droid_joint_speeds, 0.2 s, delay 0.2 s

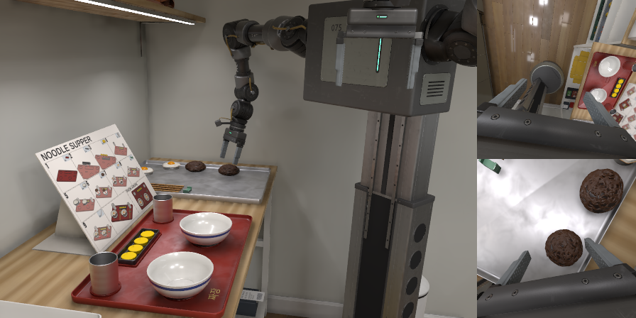R joints 21 98 -125 100 30 -2 -89, 68 -658 878, 28 -2 -96, -11 -99 -1, 105. L joints 138 39 -107 139 -71 35 -128, 359 236 1273, 0 0 -100, 66 -75 0, 110. Torso joints 877. Base. Camera 979 696 1324, -56 -79 -26, -82 57 2

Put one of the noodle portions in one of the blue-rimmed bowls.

[-0.07, -0.02, 0.03, -0.03, 0.04, 0.00, 0.02, 0.04, 0.00, 0.00, 0.00, 0.01, 0.00, 0.00, 0.01, 0.00, 0.001, 0.000, 0.000, 0.00]
